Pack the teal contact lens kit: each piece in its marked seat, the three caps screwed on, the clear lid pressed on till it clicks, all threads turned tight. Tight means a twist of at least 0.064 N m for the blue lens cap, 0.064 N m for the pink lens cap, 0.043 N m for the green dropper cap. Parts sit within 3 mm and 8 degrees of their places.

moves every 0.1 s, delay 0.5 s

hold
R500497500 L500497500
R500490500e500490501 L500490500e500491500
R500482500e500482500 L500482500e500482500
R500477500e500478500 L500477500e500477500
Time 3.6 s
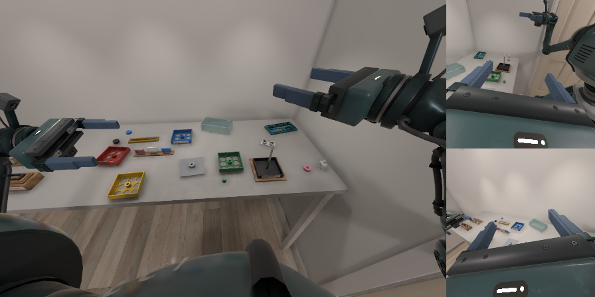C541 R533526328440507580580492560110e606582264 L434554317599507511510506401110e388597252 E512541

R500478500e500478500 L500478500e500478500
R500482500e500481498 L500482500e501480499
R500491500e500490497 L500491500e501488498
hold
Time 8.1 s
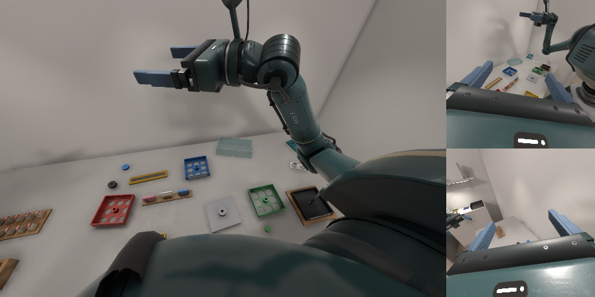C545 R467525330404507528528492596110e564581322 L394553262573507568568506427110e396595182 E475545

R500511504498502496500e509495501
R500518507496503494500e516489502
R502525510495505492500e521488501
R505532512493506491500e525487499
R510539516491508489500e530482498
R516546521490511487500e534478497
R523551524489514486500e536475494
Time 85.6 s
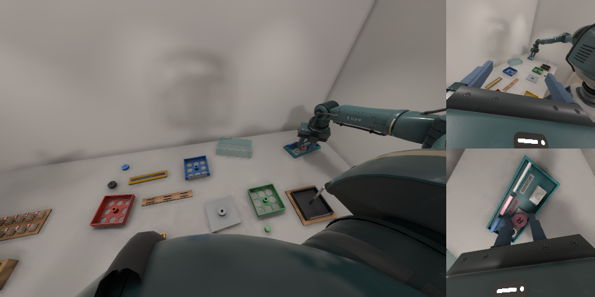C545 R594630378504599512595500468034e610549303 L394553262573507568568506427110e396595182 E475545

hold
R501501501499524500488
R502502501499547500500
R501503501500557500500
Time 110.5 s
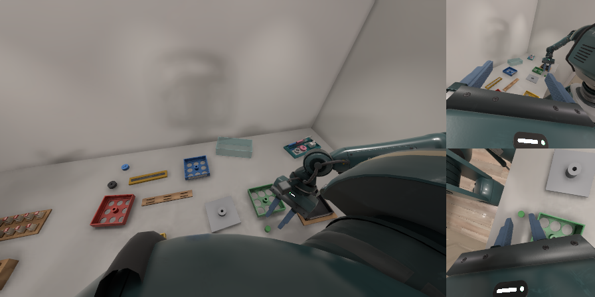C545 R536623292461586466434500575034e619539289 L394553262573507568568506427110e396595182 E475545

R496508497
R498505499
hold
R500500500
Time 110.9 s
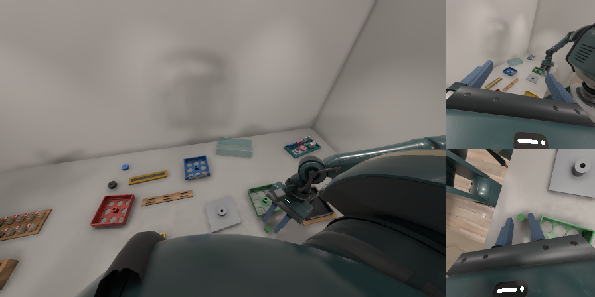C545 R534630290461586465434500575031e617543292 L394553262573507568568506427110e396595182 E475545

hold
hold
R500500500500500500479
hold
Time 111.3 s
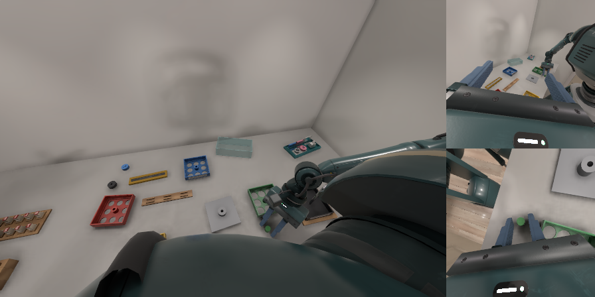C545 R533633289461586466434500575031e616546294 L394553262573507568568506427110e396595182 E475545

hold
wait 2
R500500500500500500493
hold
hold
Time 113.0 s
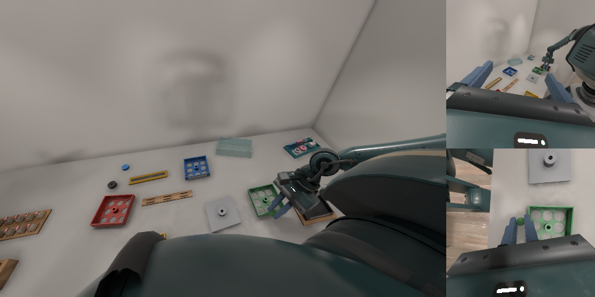C545 R537621300453586479460500592016e621535284 L394553262573507568568506427110e396595183 E475545

R522489551501540500500
R526490550501540500500
R530491547500540501500
R536492543500540501500
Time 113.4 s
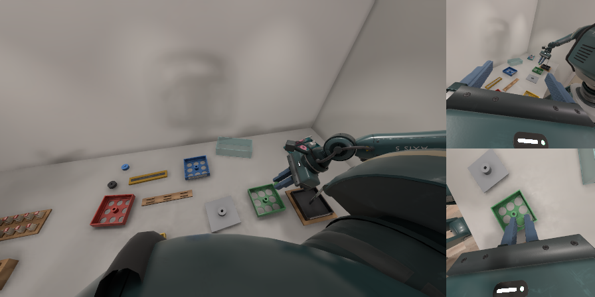C545 R543615322449586508516500599016e622531277 L394553262573507568568506427110e396595183 E475545

R540492540500540500500
R543494536500540500500
R546496532500540500500
R548497529500540500500
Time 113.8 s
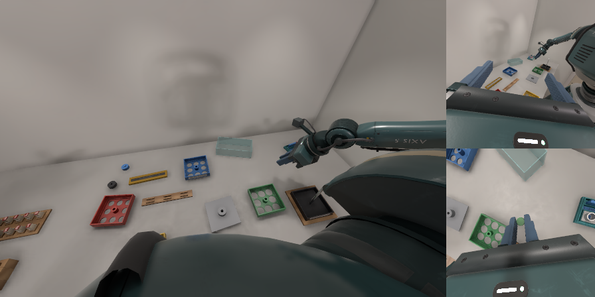C545 R552611344462586534567500574016e622531278 L394553262573507568568506427110e396595183 E475545

R549498528500540500500
R549501527500540500500
R547504526500540500500
R544508526500539500500
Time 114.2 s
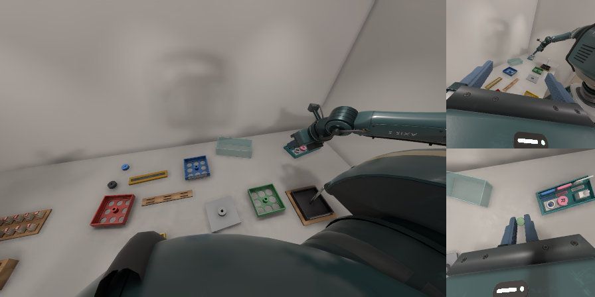C545 R569608361486586549597500526016e622533280 L394553262573507568568506427110e396595183 E475545

R539513525500536500500
R528521520500527500500
R517525513500517499500
R508522506
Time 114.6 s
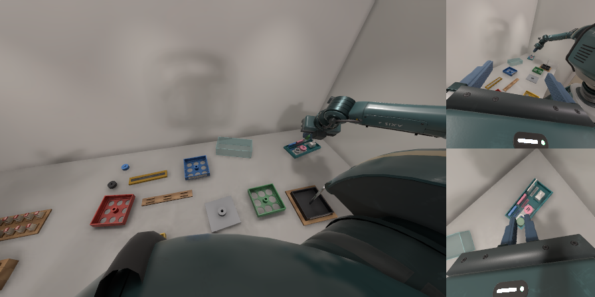C545 R589607373516586549595500469016e620536286 L394553262573507568568506427110e396595183 E475545

R502516502500502500500
R500508500
hold
hold
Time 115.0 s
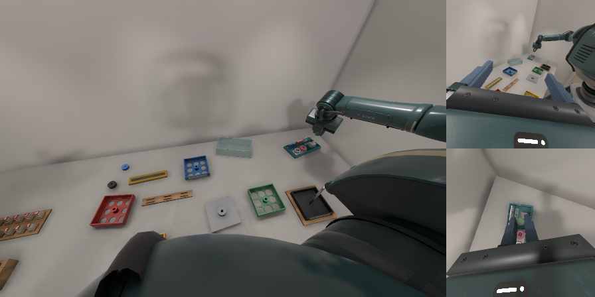C545 R606612383537586535568500427016e614544298 L394553262573507568568506427110e396595182 E475545

hold
hold
hold
hold
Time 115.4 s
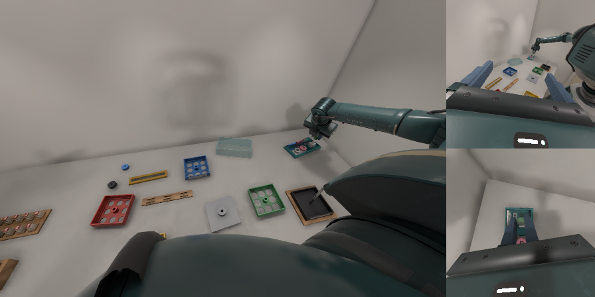C545 R608619385540586532563500422016e612547301 L394553262573507568568506427110e396595182 E475545

R499502499
R498504499501499500500
R498507499
R500508500
R500508500
R500507500
R500505500
R500503500
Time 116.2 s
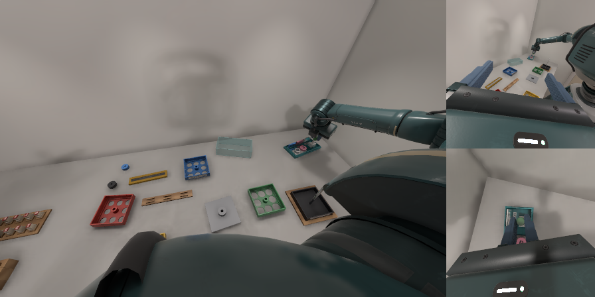C545 R607620385540585534564501423016e612547301 L394553262573507568568506427110e396595182 E475545

hold
hold
R500502500
R500504500e499497503
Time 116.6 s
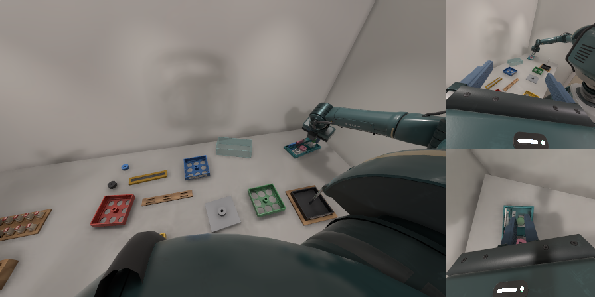C545 R607624384540585534564501423016e612548301 L394553262573507568568506427110e396595182 E475545

R500506500e498499503
R500500500e500502499
hold
hold
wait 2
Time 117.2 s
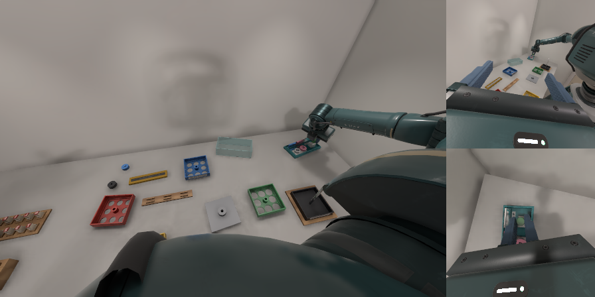C545 R607624385540585534564501423016e611548302 L394553262573507568568506427110e396595183 E475545

hold
R500500500500500500510
R500500500500500500508
hold
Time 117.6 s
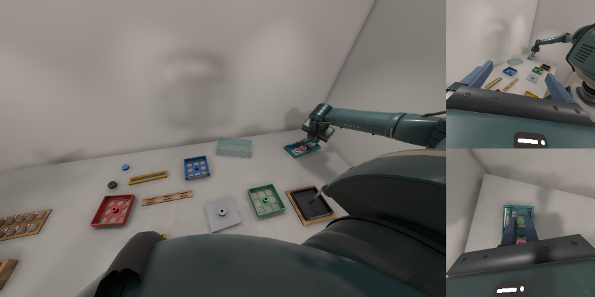C545 R607624385540585534564501423016e611549301 L394553262573507568568506427110e396595183 E475545

hold
R500500500499499500500
R500500500499495501500
R499500500498489502500
R499500500495480504500
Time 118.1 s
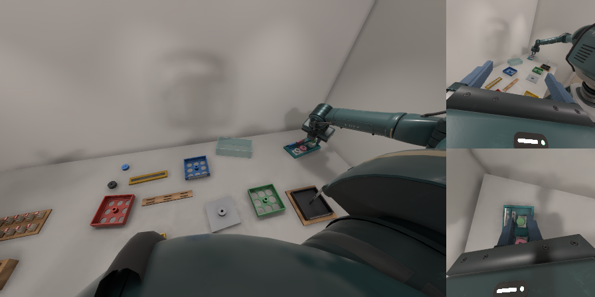C545 R607624385540585534564501423025e611549301 L394553262573507568568506427110e396595182 E475545

R499500501493472505500
R500500501492468506500
R498500500491467505500
R498500499490466503500
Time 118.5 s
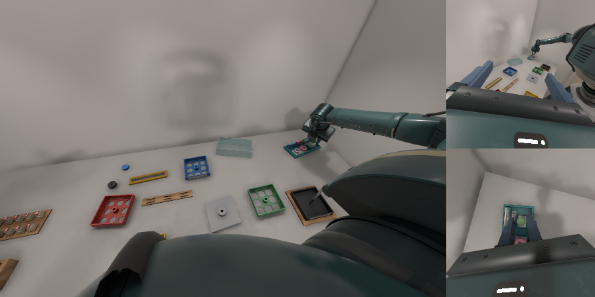C545 R607624384537586534568500426024e612548301 L394553262573507568568506427110e396595182 E475545

R499501499489465502500
R499501499489465501500
R498501500490465500500
R499502499490465498500
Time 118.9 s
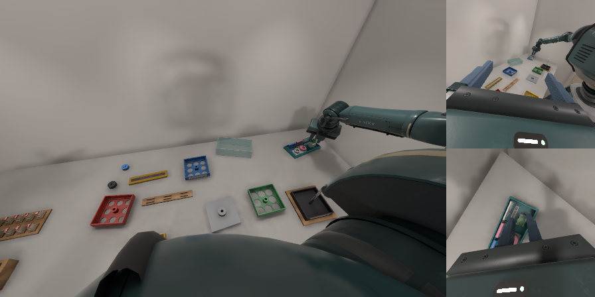C545 R607624385516592536591500458024e614545298 L394553262573507568568506427110e396595183 E475545

R499502499490465497500
R500502499490466496500
R500501499491468495500
R500501499494473494500
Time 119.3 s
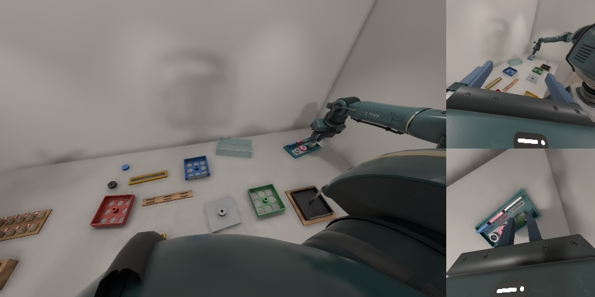C545 R606624384498597524600500507024e613547299 L394553262573507568568506427110e396595182 E475545

R500501500496478495500
R501501500497485497500
R500501500498491498500
hold
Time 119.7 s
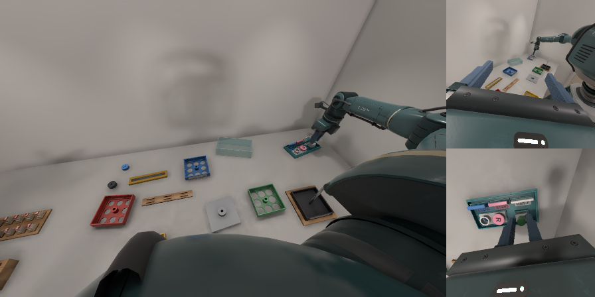C545 R606625384494600508585501553024e608551306 L394553262573507568568506427110e396595182 E475545

hold
R500500500500504500486
R501501500499522500500
R501501500499542500500
